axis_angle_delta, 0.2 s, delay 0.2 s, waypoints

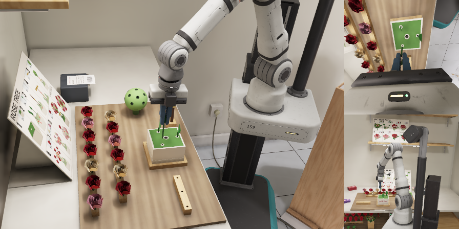R 410 -349 192, 5 -3 -100, -38 92 -5, 5. Base. Camera 1344 -228 870, -82 -9 -57, -16 98 8

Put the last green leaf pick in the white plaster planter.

position: 0.0 0.0 0.0; rotation: 0.77 0.64 0.06 0.4; gripper: 0.0
base: 0.0 0.0 0.0
